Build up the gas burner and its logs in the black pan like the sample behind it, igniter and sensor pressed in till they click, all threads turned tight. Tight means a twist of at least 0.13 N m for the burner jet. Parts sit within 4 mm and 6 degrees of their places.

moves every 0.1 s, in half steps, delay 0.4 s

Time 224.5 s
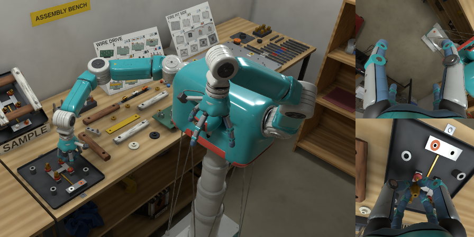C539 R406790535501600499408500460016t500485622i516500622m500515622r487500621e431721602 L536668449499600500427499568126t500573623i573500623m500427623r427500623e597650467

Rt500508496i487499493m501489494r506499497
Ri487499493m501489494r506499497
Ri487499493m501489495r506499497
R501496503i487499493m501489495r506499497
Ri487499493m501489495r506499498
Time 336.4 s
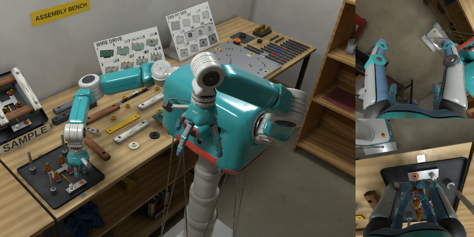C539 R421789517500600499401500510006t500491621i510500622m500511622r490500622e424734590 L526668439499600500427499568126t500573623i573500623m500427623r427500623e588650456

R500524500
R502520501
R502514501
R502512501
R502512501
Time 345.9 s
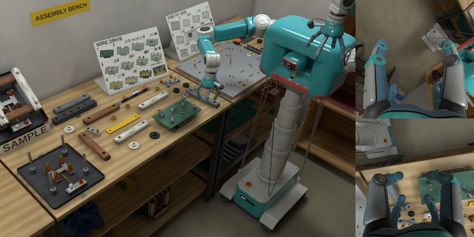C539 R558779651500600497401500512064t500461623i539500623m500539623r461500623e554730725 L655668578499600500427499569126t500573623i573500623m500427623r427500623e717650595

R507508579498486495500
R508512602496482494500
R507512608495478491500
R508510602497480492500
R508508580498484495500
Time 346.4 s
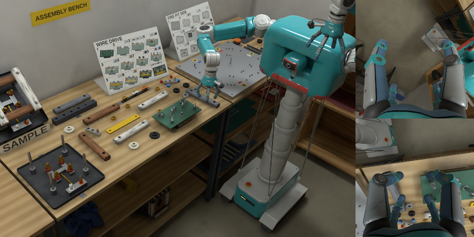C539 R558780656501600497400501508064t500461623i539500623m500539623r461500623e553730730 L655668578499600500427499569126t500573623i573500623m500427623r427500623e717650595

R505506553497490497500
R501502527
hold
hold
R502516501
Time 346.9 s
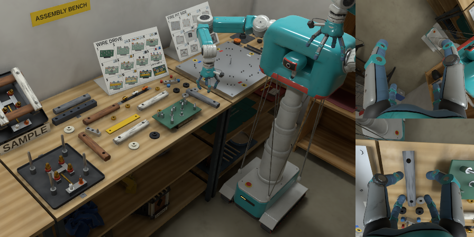C539 R560784682508600494401507490064t500461623i539500623m500539623r461500623e555726757 L655668579499600500427499569126t500573623i573500623m500427623r427500623e717650595

R504538502500498500500
R504562502
R502574501
R502566501
R501550503
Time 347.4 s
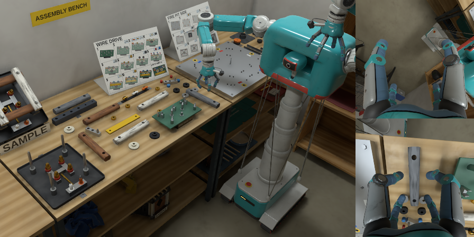C539 R561786685508599493401508489064t500461623i539500623m500539623r461500623e556726761 L655668578499600500427499569126t500573623i573500623m500427623r427500623e717650595

R501536503
R501524503
R502512501
hold
hold
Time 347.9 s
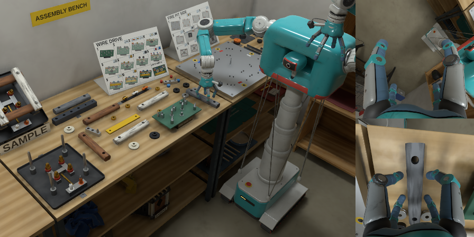C539 R561803685509599493401508488064t500461623i539500623m500539623r461500623e557735760 L655668578499600500427499569126t500573623i573500623m500427623r427500623e717650595

hold
Rt500505500i495500500m500495500r505500500
hold
Rt500505500m500495500r505500500
Rt500505500i495500500m500495500r506500500
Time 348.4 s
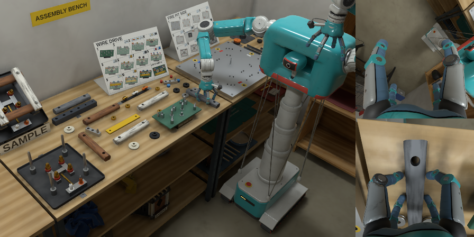C539 R561807685509599493401508488064t500461623i539500623m500539623r461500623e557737759 L655668579499600500427499569126t500573623i573500623m500427623r427500623e717650595

Rt500505500m500495500r506500500
Rt500501500i499500500m500499500r501500500
Rt500508498i487500497m500487496r513500496
Rt500517494i475500491m500474490r525500490
Rt500523490i467500485m500467484r533500484
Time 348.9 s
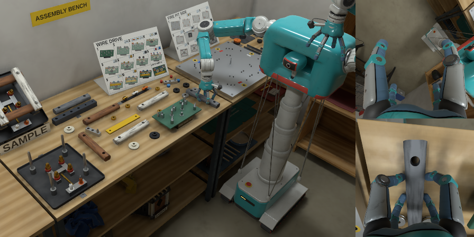C539 R561807685509599493401508488054t500467623i534500623m500534623r466500623e557737759 L655668578499600500427499569126t500573623i573500623m500427623r427500623e717650595

hold
R500488500r531500485
R499470502
R500448500
R502428501
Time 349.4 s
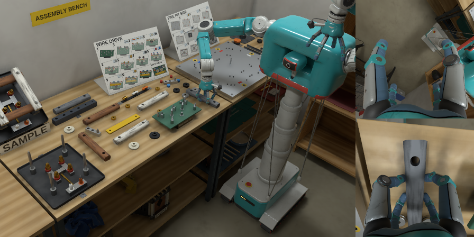C539 R561807685509599493401508488048t500470623i531500623m500531623r470500623e557737759 L655668578499600500427500569126t500573623i573500623m500427623r427500623e717650595

R485420494500502500500
R459420478500504500500
R436426466502504501500
R423432457500504500500
R416438457500506500500
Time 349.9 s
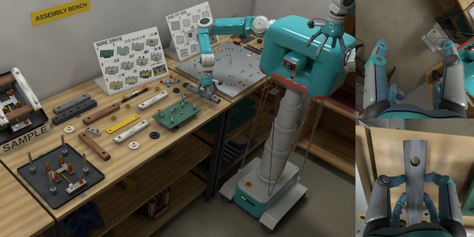C539 R561798685509599493401508488047t500470622i531500623m500531623r470500623e556732760 L655668578499600500427500569126t500573623i573500623m500427623r427500623e717650595

R416440457500506500500
R420444458
R427452462501504503500
R442462468501506503500
R459472480
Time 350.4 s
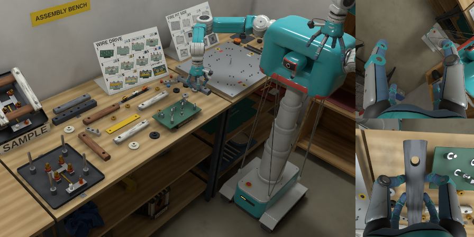C539 R543779676509599493401508492047t500470622i531500623m500531623r470500623e553726751 L655668578499600500427500569126t500573623i573500623m500427623r427500623e717650595

R476480490
hold
hold
hold
hold
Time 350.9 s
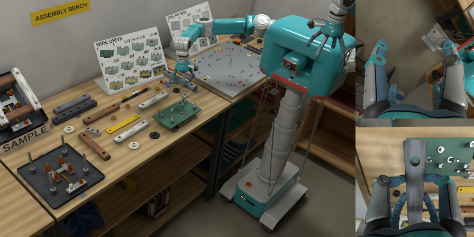C539 R525768666509599493400509496047t500470622i531500623m500531623r470500623e552722735 L655668578499600500427499569126t500573623i573500623m500427623r427500623e717650595

hold
hold
hold
B501500499
B505500499
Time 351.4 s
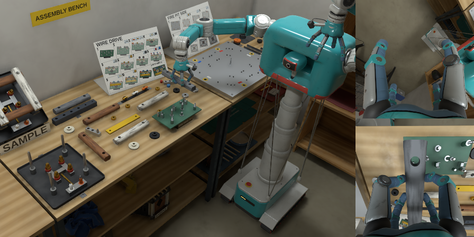C539 R524767665508599493400508496047t500470622i531500623m500531623r470500623e552721734 L655668578499600500427500569126t500573623i573500623m500427623r427500623e717650595

R502496501 B511500499
B516500499
B521500499
B527500499
B533500500
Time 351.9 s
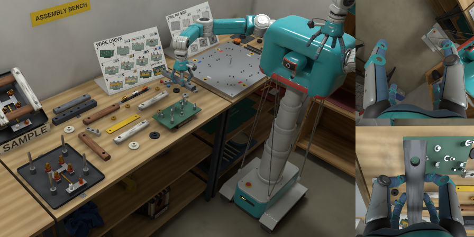C539 R524767665508599493400508496047t500470622i531500623m500531623r470500623e551721733 L655668578499600500427500569126t500573623i573500623m500427623r427500623e716650595

B538500500
B543500500
B547500500
B552500500
B555500501
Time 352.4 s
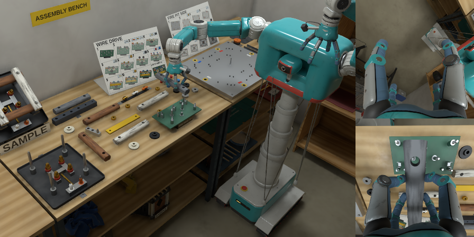C539 R514767656508599493400508496047t500470622i531500623m500531623r470500623e542721724 L645668568499600500427500569126t500573623i573500623m500427623r427500623e707650585

B559500501
B562500501
B564500501
B567500501
B569500501
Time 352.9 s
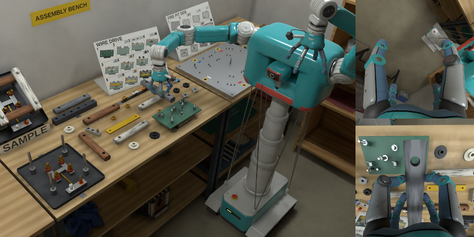C539 R495767636508599493400508496047t500470622i531500623m500531623r470500623e523721704 L626668549499600500427499569126t500573623i573500623m500427623r427500623e688650565

B570500501
B572500501
B573500501
B571500501
B571500501
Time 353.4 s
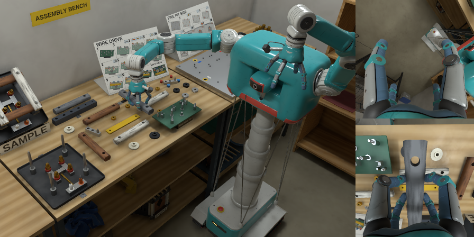C539 R470767609508599493400508496047t500470622i531500623m500531623r470500623e498721678 L601668522499600500427499569126t500573623i573500623m500427623r427500623e663650539

B572500501
B571501501
B568501501
B565501499
B563501498
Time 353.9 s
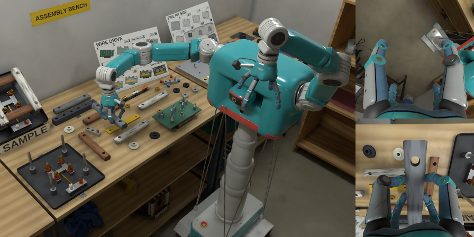C539 R443767580508599493400508496047t500470622i531500623m500531623r470500623e471721649 L574668493499600500427500569126t500573623i573500623m500427623r427500623e636650510

Ri469500485m501470486r530500485 B560500498
B557500498
B553500498
B549500498
B545500499
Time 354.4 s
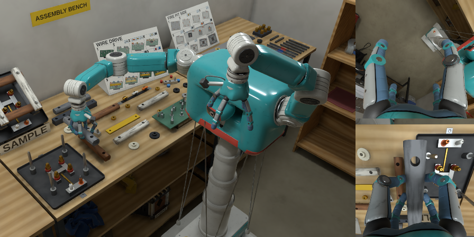C539 R417767552508599493400508496047t500470622i531500623m500531623r470500623e445721621 L549668466499600500427499568126t500573623i573500623m500427623r427500623e610650483

B540500499
B535500499
B530500499
B524500499
B519500499
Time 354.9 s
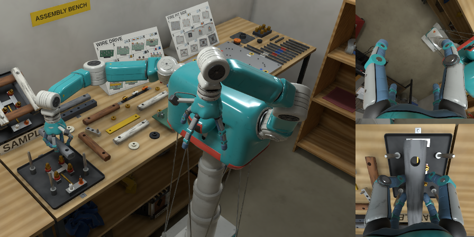C539 R397767531508599493400508496047t500470622i531500623m500531623r470500623e425721600 L529668444499600500427500568126t500573623i573500623m500427623r427500623e591650462

B513500499
B507500500
hold
hold
hold
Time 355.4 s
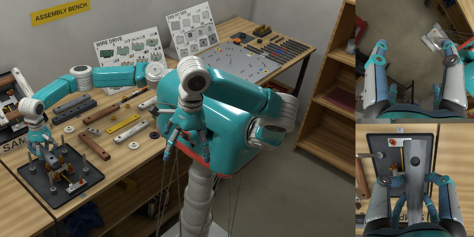C539 R387767520508599493400508496047t500470622i531500623m500531623r470500623e414721589 L518668433499600500427500569126t500573623i573500623m500427623r427500623e580650450

hold
R499506488
R498516479
R497522481501498503500
R498526490
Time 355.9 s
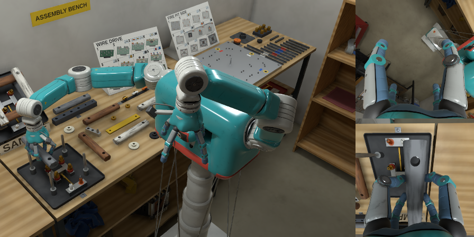C539 R386767519508599493400508496047t500470622i531500623m500531623r470500623e413721588 L517668432499600500427499569126t500573623i573500623m500427623r427500623e578650449

R501524498
R502518501 L503496503
R502514501
R502512501
R501504503
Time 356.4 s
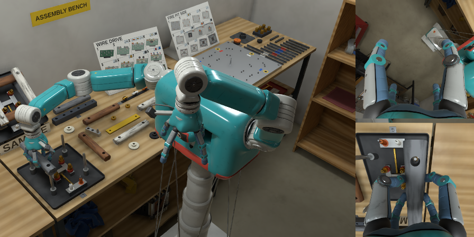C539 R385773515508599493400507495047t500470622i531500623m500531623r470500623e414724583 L517668432499600500427499569126t500573623i573500623m500427623r427500623e578650449

hold
hold
hold
hold
hold
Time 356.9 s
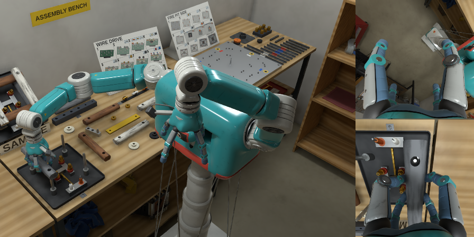C539 R385778515508599493400507495047t500470622i531500623m500531623r470500623e414726583 L517668432499600500427500569126t500573623i573500623m500427623r427500623e579650449

R500494500m501470486
Ri469500484m501470486
Rm501470486
Rm501470486
Rm501470486
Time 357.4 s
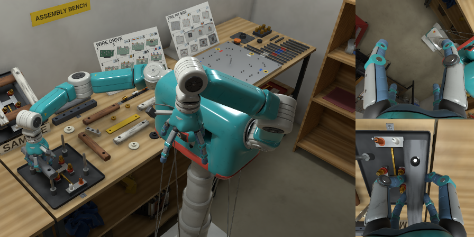C539 R385778515508599493400507495047t500470622i531500623m500531623r470500623e414726583 L517668432499600500427500569126t500573623i573500623m500427623r427500623e579650449

R502498501m501470486
R502510501m501470486
R501526503m501470486
R503540503m501470486
R504548502m501470486
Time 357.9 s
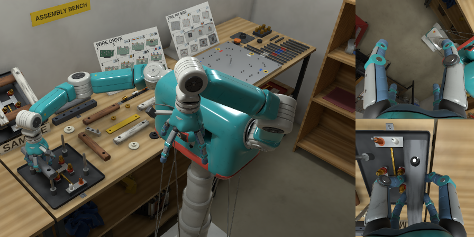C539 R384778515508599493400507495047t500470622i531500622m500531623r470500623e414726583 L517668432499600500427500569126t500573623i573500623m500427623r427500623e579650449

R502548501m501470486
R502546501m501470486
R502536501m501470486
R501526503m501470486
R501516503m501470486
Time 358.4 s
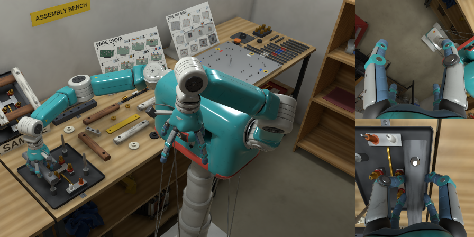C539 R385787515508599493400507495047t500470622i531500622m500531623r470500623e415731583 L517668432499600500427500569126t500573623i573500623m500427623r427500623e579650449

R504510502m501470486
R502504501m501470486
Rm501470486
Rm501470486
Rm501470486
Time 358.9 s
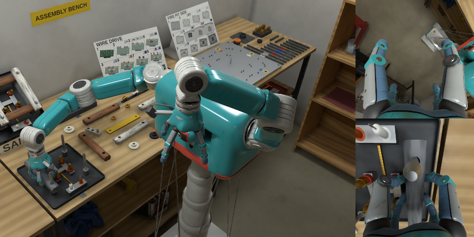C539 R384798515508599493400507495047t500470622i531500622m500531623r470500623e416735581 L517668432499600500427500569126t500573623i573500623m500427623r427500623e579650449

Rm501470486
R501498503t500512496i482500493m501482494r518500494
Rt500501500i498500500m500498500r502500500
Rt500499500i501500500m500501500r499500500
Rt500498500i502500500m500502500r498500500
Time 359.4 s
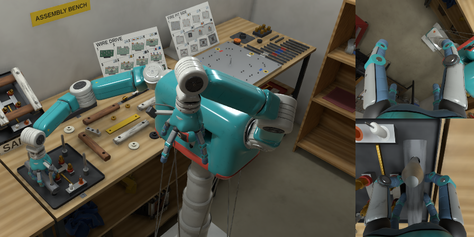C539 R384799515508599493400507495047t500470622i531500622m500531623r470500623e416736581 L517668432499600500427500569126t500573623i573500623m500427623r427500623e579650449

Rt500497500i503500500m500503500r497500500
Rt500494500i505500500m500505500r494500500
Rt500493500i506500500m500506500r493500500
Rt500495500i504500500m500504500r495500500
Rt500498500r498500500
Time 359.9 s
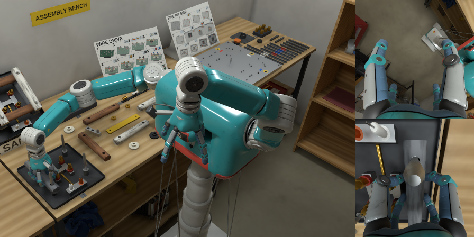C539 R384798515507599493400507495052t500468623i534500623m500533623r467500623e416736581 L517668432499600500427499569126t500573623i573500623m500427623r427500623e579650449

hold
R502488501
R502468501
R501442503
R500416504500502500500
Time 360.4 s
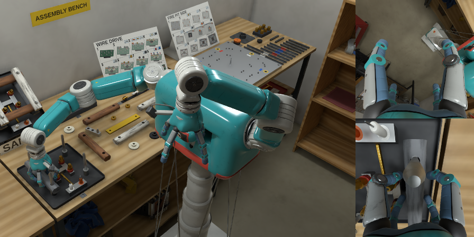C539 R384799515507599493400507495065t500461623i539500623m500539623r461500623e416736581 L517668432499600500427499569126t500573623i573500623m500427623r427500623e579650449

R500398515500506500500
R500388530500510500500
R496392553500516500500
R495406576502524501500
R493426595503532499500
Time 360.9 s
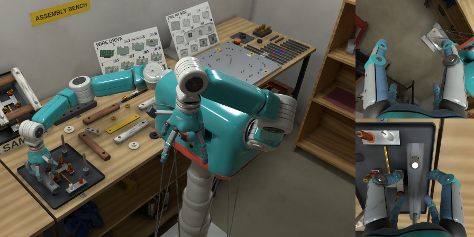C539 R384787515507599493400507496065t500461623i539500623m500539623r461500623e415730583 L517668432499600500427499569126t500573623i573500623m500427623r427500623e579650449

R494446609503536499500
R492466617502538501500
R493480621502540501500
R492488623502540501500
R492494623502538501500
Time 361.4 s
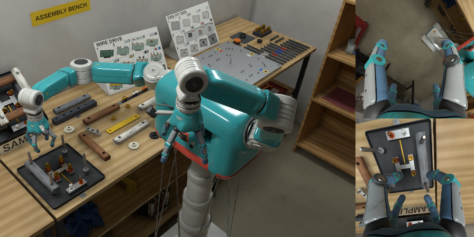C539 R383761532505600493401507515065t500461623i539500623m500539623r461500623e413717600 L517668432499600500427499569126t500573623i573500623m500427623r427500623e579650449

R492496623500540500500
R492496623500540500500
R492496623500540500500
R492496623500540500500
R491496620501538503500
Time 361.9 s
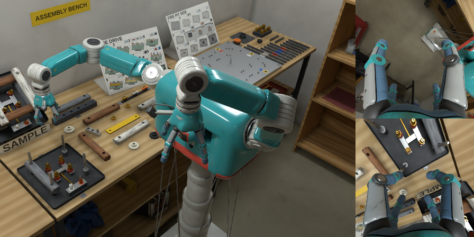C539 R381757565502600493414505550065t500461623i539500623m500539623r461500623e422706628 L517668432499600500427499569126t500573623i573500623m500427623r427500623e579650449

R490496622501540503500
R492498623500540500500
R493502621498538499500
R492510623497538501500
R492518619499538502500
